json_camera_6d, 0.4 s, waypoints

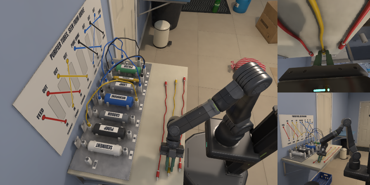R 150 374 944, -11 98 13, 99 13 -11, 13. Base. Camera 999, 0 -61 -79
{"arm": {"position": [0.150, 0.374, 0.944], "rotation": [0.122, -0.119, 0.985, 0.986, 0.126, -0.107], "gripper": 0.013}, "base": [0.000, 0.000, 0.000]}

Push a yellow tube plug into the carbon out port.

{"arm": {"position": [0.138, 0.383, 0.846], "rotation": [-0.015, -0.325, 0.946, 0.995, 0.087, 0.046], "gripper": 0.000}, "base": [0.000, 0.000, 0.000]}
